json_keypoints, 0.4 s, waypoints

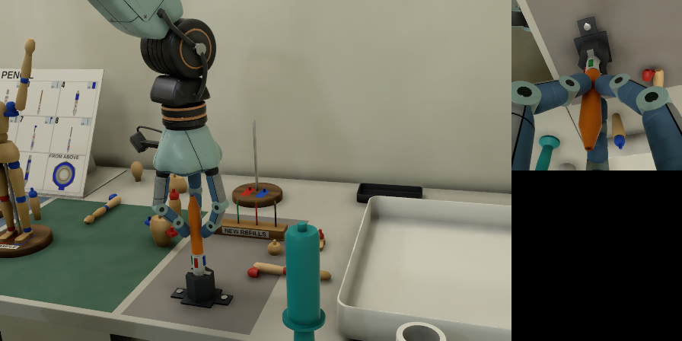R 353 -66 876, 0 0 -100, 89 -46 0, 10, tips 0 -14 145, 7 3 147, -15 10 147. Base. Camera -174 -542 1202, 78 54 -33, 56 -83 -4
{"arm": {"points": [352.4, -66.2, 996.0, 339.2, -59.3, 876.0, 366.0, -73.2, 876.1], "thumb": [0.0, -14.4, 145.5], "index": [6.6, 3.1, 146.9], "middle": [-14.5, 9.8, 146.6]}, "base": [0.0, 0.0, 0.000]}

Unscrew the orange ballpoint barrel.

{"arm": {"points": [351.1, -66.2, 996.5, 333.1, -70.9, 876.5, 369.1, -61.2, 876.5], "thumb": [0.0, 7.9, 131.6], "index": [-22.4, -12.0, 120.9], "middle": [14.9, -9.0, 123.1]}}
